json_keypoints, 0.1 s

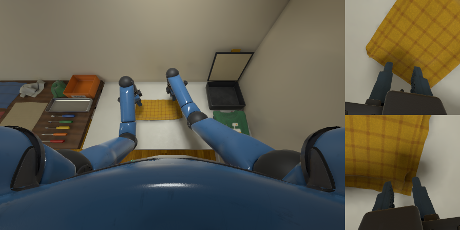R 612 -3 79, 0 -2 -100, 92 39 -1, 32. L 556 245 91, 9 -4 -100, -89 -45 -6, 33. Base. Head 0 63. Camera 93 0 796, 46 0 -89, 0 -100 0
{"right": {"points": [611.9, -0.3, 199.4, 588.2, -13.2, 79.6, 636.3, 7.3, 79.3]}, "left": {"points": [545.4, 249.5, 210.8, 532.9, 232.8, 89.7, 579.6, 256.6, 93.0]}, "base": [0.0, 0.0, 0.000], "head": [0.003, 1.098]}

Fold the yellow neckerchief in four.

{"right": {"points": [606.9, 9.8, 201.1, 588.7, -4.6, 80.5, 634.4, 20.8, 82.0]}, "left": {"points": [522.9, 238.8, 212.7, 517.7, 220.0, 91.4, 561.3, 249.0, 96.4]}, "base": [0.0, -0.1, 0.000]}
